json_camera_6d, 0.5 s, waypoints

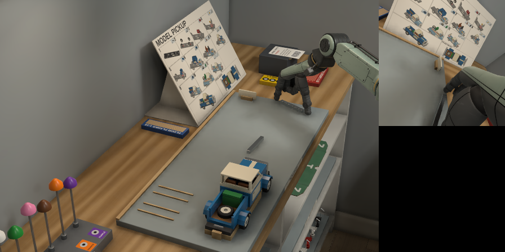R 329 -75 1928, 1 86 50, -66 -37 65, 76, tips 19 -9 148, 19 120 150, 8 53 89, -13 48 80. Camera 937, -2 -87 -50
{"arm": {"position": [0.329, -0.075, 1.928], "rotation": [-0.752, 0.340, -0.565, -0.659, -0.371, 0.654], "gripper": 0.076, "thumb": [0.019, -0.009, 0.148], "index": [0.019, 0.120, 0.150], "middle": [0.008, 0.053, 0.089], "ring": [-0.013, 0.048, 0.080]}}

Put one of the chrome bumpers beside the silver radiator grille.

{"arm": {"position": [0.329, -0.075, 1.928], "rotation": [-0.746, 0.349, -0.567, -0.666, -0.370, 0.648], "gripper": 0.068, "thumb": [0.020, -0.002, 0.149], "index": [0.019, 0.115, 0.150], "middle": [0.008, 0.053, 0.089], "ring": [-0.013, 0.049, 0.079]}}
